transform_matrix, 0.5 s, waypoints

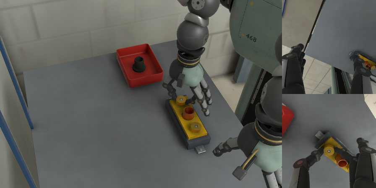R 379 -96 61, 1 0 -100, -40 92 0, 24, tips 0 -22 144, 23 79 145, 0 20 147, -23 84 143. L 523 200 183, 0 0 -100, 0 -100 0, 126, tips 0 76 145, 23 -74 147, 0 -74 147, -23 -74 147. Base. Camera 915 284 785, -47 -48 -74, -73 68 2
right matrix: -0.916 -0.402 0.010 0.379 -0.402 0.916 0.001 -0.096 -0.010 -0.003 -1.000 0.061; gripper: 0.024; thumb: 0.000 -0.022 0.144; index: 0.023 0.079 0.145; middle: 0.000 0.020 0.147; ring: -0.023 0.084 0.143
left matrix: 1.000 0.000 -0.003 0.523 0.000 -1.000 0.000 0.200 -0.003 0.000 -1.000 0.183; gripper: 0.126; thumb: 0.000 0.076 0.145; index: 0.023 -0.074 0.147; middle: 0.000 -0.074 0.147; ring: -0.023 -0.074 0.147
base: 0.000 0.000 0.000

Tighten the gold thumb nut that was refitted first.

right matrix: -0.910 -0.414 0.009 0.380 -0.414 0.910 0.001 -0.096 -0.009 -0.003 -1.000 0.070; gripper: 0.038; thumb: 0.000 -0.030 0.144; index: 0.023 0.092 0.138; middle: 0.000 0.028 0.146; ring: -0.023 0.094 0.137
